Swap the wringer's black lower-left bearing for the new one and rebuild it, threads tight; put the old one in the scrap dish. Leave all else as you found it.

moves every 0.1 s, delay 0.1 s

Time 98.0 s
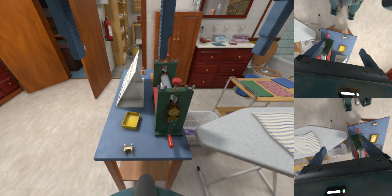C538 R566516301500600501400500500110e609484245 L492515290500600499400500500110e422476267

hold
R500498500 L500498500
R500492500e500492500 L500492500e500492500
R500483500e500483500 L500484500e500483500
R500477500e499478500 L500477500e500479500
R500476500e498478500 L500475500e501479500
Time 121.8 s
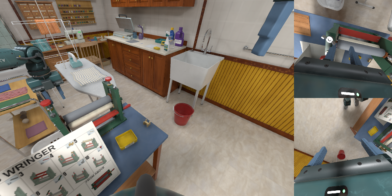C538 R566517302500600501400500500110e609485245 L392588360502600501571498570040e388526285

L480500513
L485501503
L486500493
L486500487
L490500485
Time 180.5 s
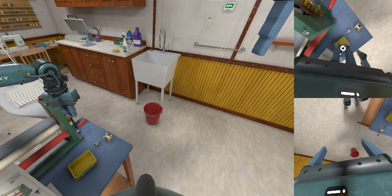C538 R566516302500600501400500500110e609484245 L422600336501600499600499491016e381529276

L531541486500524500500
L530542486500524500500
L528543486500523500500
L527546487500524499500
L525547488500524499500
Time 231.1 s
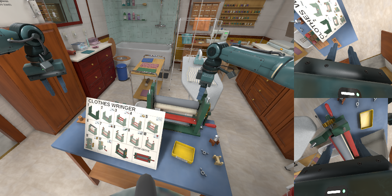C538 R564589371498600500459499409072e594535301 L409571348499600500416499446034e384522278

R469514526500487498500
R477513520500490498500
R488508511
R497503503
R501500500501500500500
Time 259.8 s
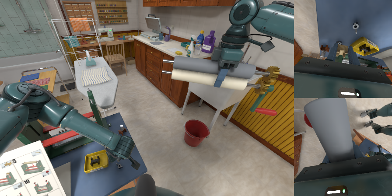C539 R567557345501600500467501406047e610521286 L462639321471588537421500439033e416547304

L461466507500499500500
L461467507500496500500
L462469506500493500500e465483476
L460470506500487501500e465492474
L458469506500481501500
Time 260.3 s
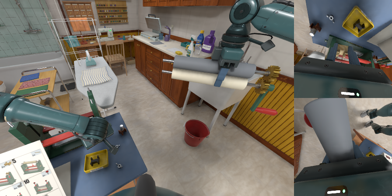C539 R567557345501600500467501406047e610521286 L438619326466588532431500427033e393537291

L457470505501478501500
L457470505501478501500
L457470505500479500500
L457470505500479500500
L457472504500478501500
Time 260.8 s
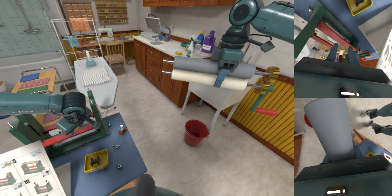C539 R567557345501600500467501406047e610521286 L414603329456588516466500406033e382531278

L456473505500478501500
L456473505500479501500
L456473505500479501500e495493490
L456475505501479501500e497492492
L455476505501479501500
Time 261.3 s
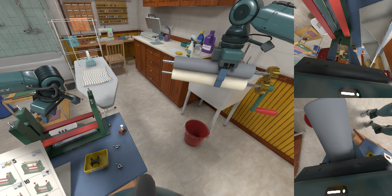C539 R567557345501600500467501406047e610521286 L393590333453588498503500400033e378528271

L453478505500478501500
L454482505500479501500
L460491504500483501500
L468498503500486501500
L480505502500490501500
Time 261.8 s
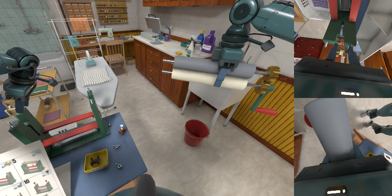C539 R567557345501600500467501406047e610521286 L370582336456588481539499408033e379527273

L489510501500493500500
L494509499501495500500
L497506499501497500500
hold
hold
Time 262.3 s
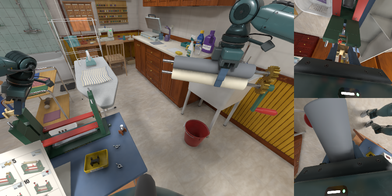C539 R567557345501600500467501406047e610521286 L367586336458588477547499411033e380529274

L500500499
L499500499
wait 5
L498503501
L497506503501500499500
L497508502
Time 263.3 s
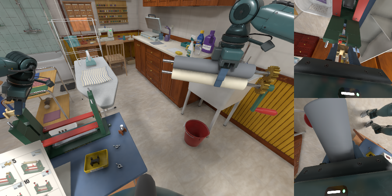C539 R567557345501600500467501406047e610521286 L367587337458588477546499411033e380530275

L498509500
L499511499
L499512499
L499515499500501500500
L500519498
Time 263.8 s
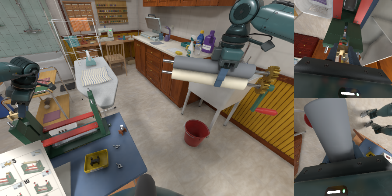C539 R567557345501600500467501406047e610521286 L366593338458588478546499411033e380532276

L500521498
L501521498
L501517498e501503502
L501512497
L501510498
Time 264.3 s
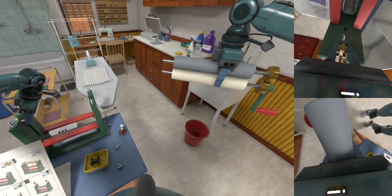C539 R567557345501600500467501406047e610521286 L366604337458588478546499411033e380535277

L501511498
L499514499
L499520499
L500525499
L500528499
